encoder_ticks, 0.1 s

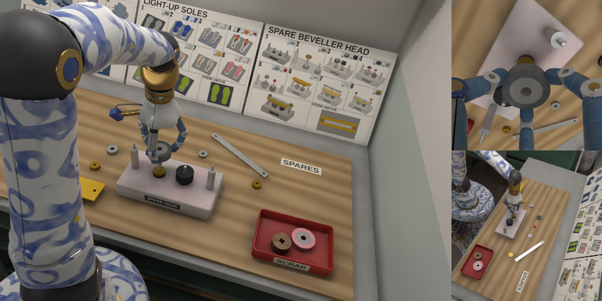R joints -24 6 -27 114 3 61 -9, 428 -3 142, 0 0 -100, 100 9 0, 48, tips 0 -33 146, 27 16 146, -28 16 146. Torso joints 488. Base. Camera -146 -237 721, 73 10 -67, 25 -96 13
1771,2115,1745,3346,2086,2738,1950,48,0,-33,146,27,16,146,-28,16,146,488,0,0,2048

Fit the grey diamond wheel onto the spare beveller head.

1772,2121,1746,3352,2089,2727,1947,34,0,-12,139,3,-1,134,-5,2,135,488,0,0,2048
